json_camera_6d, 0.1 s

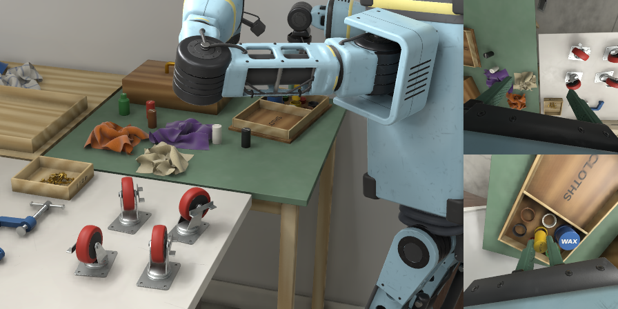R 190 -201 2256, -2 90 44, -96 11 -26, 23. L -40 -173 1694, -13 85 51, -51 38 -77, 110. Base. Camera 1748, 1 -90 -44
{"right": {"position": [0.190, -0.201, 2.256], "rotation": [0.284, 0.429, -0.857, -0.959, 0.111, -0.262], "gripper": 0.023}, "left": {"position": [-0.040, -0.173, 1.694], "rotation": [0.850, 0.359, -0.386, -0.511, 0.382, -0.770], "gripper": 0.110}, "base": [0.000, 0.000, 0.000]}

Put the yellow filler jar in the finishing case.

{"right": {"position": [0.190, -0.199, 2.257], "rotation": [0.285, 0.430, -0.857, -0.958, 0.111, -0.263], "gripper": 0.015}, "left": {"position": [-0.040, -0.173, 1.694], "rotation": [0.850, 0.358, -0.387, -0.511, 0.382, -0.770], "gripper": 0.110}, "base": [0.000, 0.000, 0.000]}
